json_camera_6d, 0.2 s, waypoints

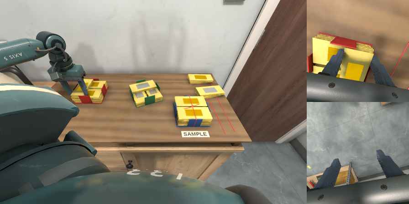R 455 259 79, 1 70 71, 9 -71 70, 76. L -331 -44 562, -1 71 70, -100 -1 0, 57. Base. Head 35 45. Camera 1278, 0 -71 -71
{"right": {"position": [0.455, 0.259, 0.079], "rotation": [-0.996, -0.056, 0.065, 0.085, -0.711, 0.698], "gripper": 0.076}, "left": {"position": [-0.331, -0.044, 0.562], "rotation": [-0.003, 0.705, -0.710, -1.000, -0.006, -0.002], "gripper": 0.057}, "base": [0.000, 0.000, 0.000], "head": [0.610, 0.785]}

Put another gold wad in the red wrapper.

{"right": {"position": [0.455, 0.259, 0.079], "rotation": [-0.996, -0.056, 0.065, 0.085, -0.711, 0.698], "gripper": 0.076}, "left": {"position": [-0.331, -0.043, 0.562], "rotation": [-0.002, 0.705, -0.709, -1.000, -0.005, -0.003], "gripper": 0.066}, "base": [0.000, 0.000, 0.000], "head": [0.610, 0.785]}
